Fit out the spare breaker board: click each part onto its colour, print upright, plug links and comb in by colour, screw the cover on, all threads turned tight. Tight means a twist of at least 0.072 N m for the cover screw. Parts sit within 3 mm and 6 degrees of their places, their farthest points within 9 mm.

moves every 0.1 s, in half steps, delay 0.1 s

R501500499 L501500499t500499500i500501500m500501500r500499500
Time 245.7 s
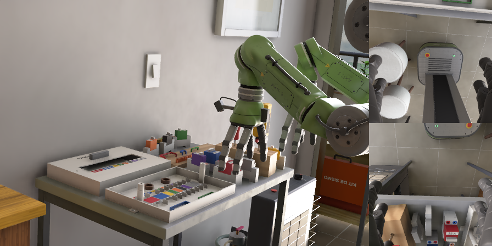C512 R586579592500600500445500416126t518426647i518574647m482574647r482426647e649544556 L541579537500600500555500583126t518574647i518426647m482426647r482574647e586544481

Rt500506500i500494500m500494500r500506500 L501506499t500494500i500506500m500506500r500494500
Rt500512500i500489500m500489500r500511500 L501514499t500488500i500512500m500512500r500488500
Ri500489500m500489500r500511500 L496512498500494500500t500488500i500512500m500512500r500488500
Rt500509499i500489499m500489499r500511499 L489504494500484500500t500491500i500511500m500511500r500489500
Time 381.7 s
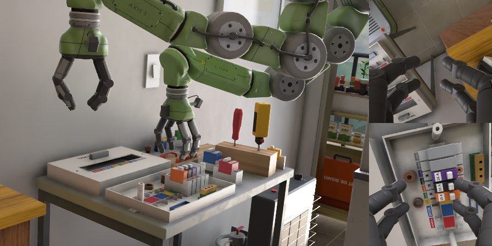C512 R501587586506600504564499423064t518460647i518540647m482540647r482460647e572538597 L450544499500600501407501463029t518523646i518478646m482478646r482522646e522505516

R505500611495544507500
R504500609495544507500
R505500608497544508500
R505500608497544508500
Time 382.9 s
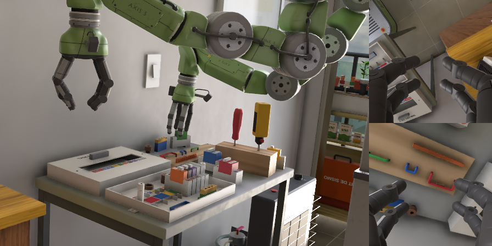C512 R501588656489599502468498405064t518460647i518540647m482540647r482460647e578541625 L450544499500600501407501463029t518523646i518478646m482478646r482522646e522505516

R504500606505546506500
R504500606505546506500
R504500606505546506500
R504500604507546505500
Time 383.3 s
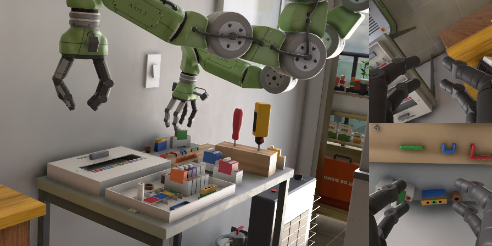C512 R501589679488599509438499422064t518460647i518540647m482540647r482460647e575536634 L450544499500600501407501463029t518523646i518478646m482478646r482522646e522505516

R504500595507542505500
R504502582507536505500
R504504558505526503500
R504508534504516502500
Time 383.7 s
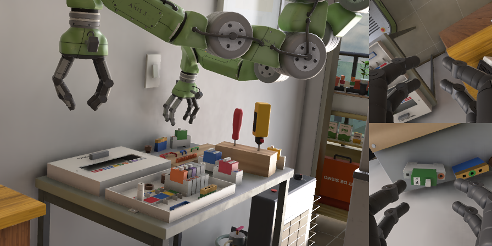C512 R502590697489598516419500441064t518460647i518540647m482540647r482460647e572530642 L450544499500600501407500463029t518523646i518478646m482478646r482522646e522505516

R503504516
R501500504501502501500
R503498500
hold
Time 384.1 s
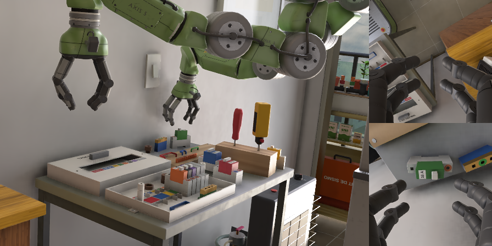C512 R502591699489598517417500444064t518460647i518540647m482540647r482460647e571529643 L450544499500600501407501463029t518523646i518478646m482478646r482522646e522505516

hold
hold
R501516499t500506500i500494500m500494500r500506500
R503534497t500511500i500489500m500489500r500511500
R504538499t500512500i500488500m500488500r500512500
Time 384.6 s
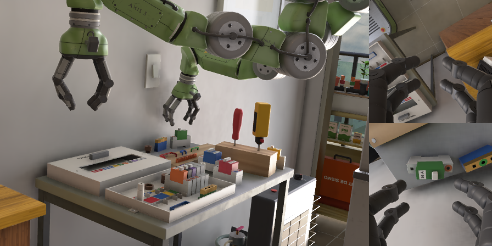C512 R502593699489598517417500444059t518463647i518538647m482538647r482462647e571529643 L450544499500600501407501463029t518523646i518478646m482478646r482522646e522505516

R504532499t500512500i500488500m500488500r500512500
R503522500t500503499i500496499m500496499r500504499
R503514500t500506498i500491498m500492498r500508498
Rt500511497i500483495m500487496r500514496
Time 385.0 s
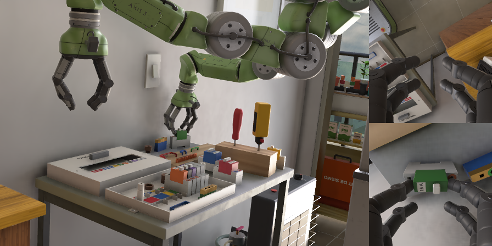C512 R502599699489598517417500444042t518472647i518530647m482526646r482473646e571528643 L450544499500600501407500463029t518523646i518478646m482478646r482522646e522505516

Rt500514496i500480494m500483495r500517495
Rm500488496r500512496
Rt500516496i500477494m500491497r500509497
hold
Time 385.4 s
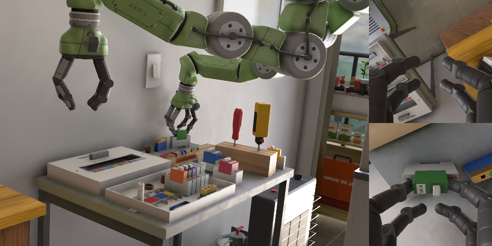C512 R502600699489598517417500444040t518473646i518528646m482511641r482489642e571528643 L450544499500600501407501463029t518523646i518478646m482478646r482522646e522505516

Rm500497500r500503500
R504502499
hold
R504500499
R504486499
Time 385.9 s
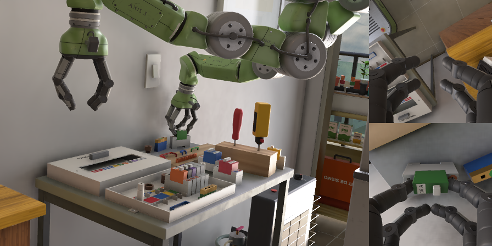C512 R502599699489598517417500444039t518473646i518528647m482508641r482492641e571529643 L450544499500600501407501463029t518523646i518478646m482478646r482522646e522505516

R504468499
R502444496
R499434487501498501500
R493432468500492503500
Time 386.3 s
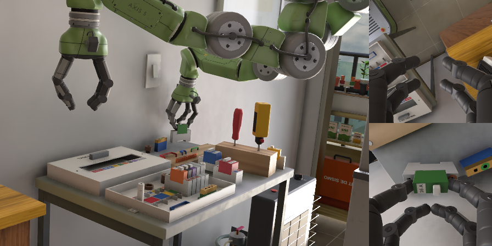C512 R501590698488598518418500443039t518473647i518528647m482508641r482492641e572530642 L450544499500600500407501463029t518523646i518478646m482478646r482522646e522505516

R490438447499488501500
R484454425500482503500
R478472407498476504500
R476486395498472504500i500478493m500501500r500499500
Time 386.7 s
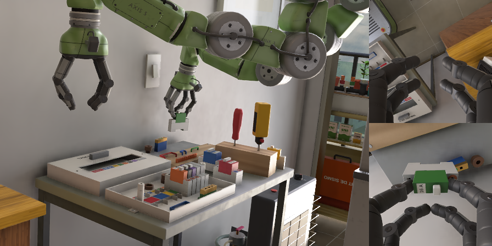C512 R498580683483597515426498433039t518473647i518528647m482508641r482492641e574534634 L450544499500600500407501463029t518523646i518478646m482478646r482522646e522505516

R476490392498468504500
R479492393497466503500
R482490393499462501500
R486488392500458500500
